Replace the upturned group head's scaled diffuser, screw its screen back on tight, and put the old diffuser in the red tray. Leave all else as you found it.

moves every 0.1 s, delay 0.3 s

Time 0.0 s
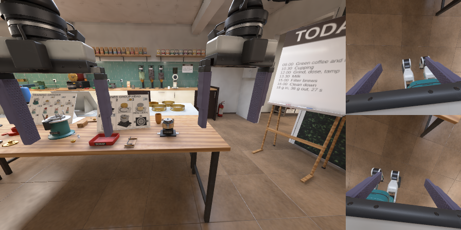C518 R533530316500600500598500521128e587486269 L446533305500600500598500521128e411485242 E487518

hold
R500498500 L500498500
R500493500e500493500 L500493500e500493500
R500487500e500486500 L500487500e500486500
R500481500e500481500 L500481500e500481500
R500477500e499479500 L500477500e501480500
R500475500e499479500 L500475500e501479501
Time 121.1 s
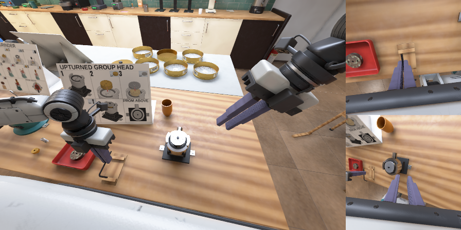C550 R536573299460591507590541484022e624524252 L435617288498599486599500486004e368538268 E510550

L500512500
L500506500
hold
hold
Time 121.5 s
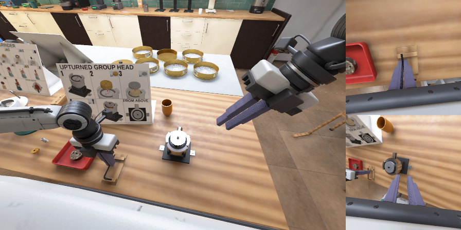C550 R536573299460591507590541484022e624524252 L435627287498599486599500486004e369540270 E510550

L500500500500500500530
hold
hold
hold
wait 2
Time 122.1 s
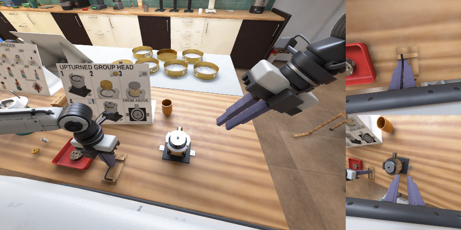C550 R536573299460591507590541484022e624524252 L435628288498599487599500486004e369540270 E510550

hold
hold
L500491502
L501480504500500500536
L501465506
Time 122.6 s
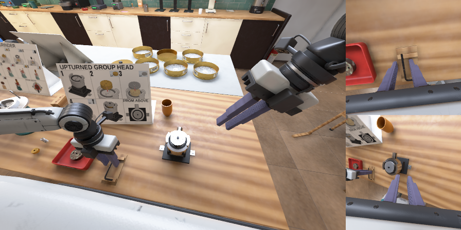C550 R536573299460591507590541484022e624524252 L435628288498599487599500486034e369540270 E510550

L501451509
Re500501500 L501444510e501484502
L501442510
L501443509
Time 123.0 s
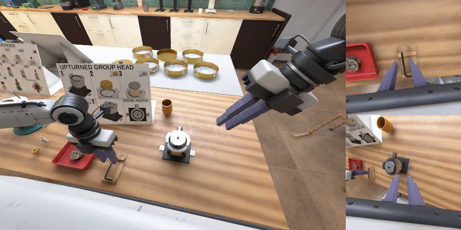C550 R536573299460591507590541484022e624524252 L435622289498599487599500486034e368538269 E510550

L501447508
L501460507
L500475505
L500488502
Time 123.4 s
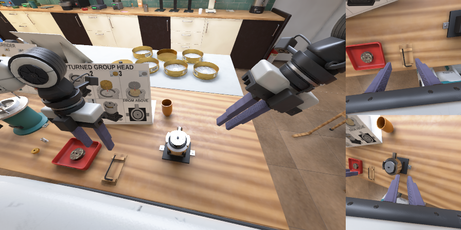C550 R536573299460591507590541484022e624524252 L436594293499599487599500486070e369532270 E510550

hold
hold
hold
hold
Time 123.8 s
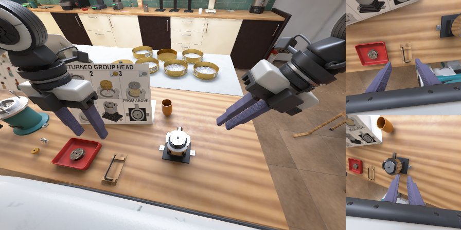C550 R536573299460591507590541484022e624524252 L436581296498599487599500486070e370529272 E510550

hold
hold
hold
hold
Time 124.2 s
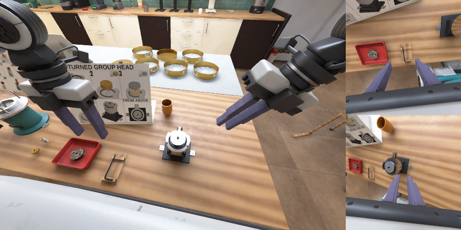C550 R536573299460591507590541484022e624524252 L436581295498599487599500486070e371529272 E510550

hold
hold
hold
hold
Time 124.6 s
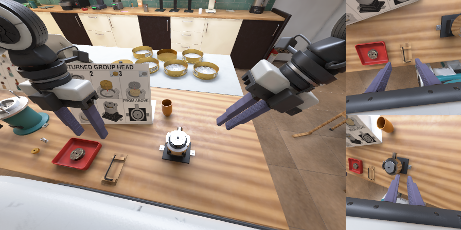C550 R536573299460591507590541484022e624524252 L436581295498599487599500486070e371529272 E510550

done
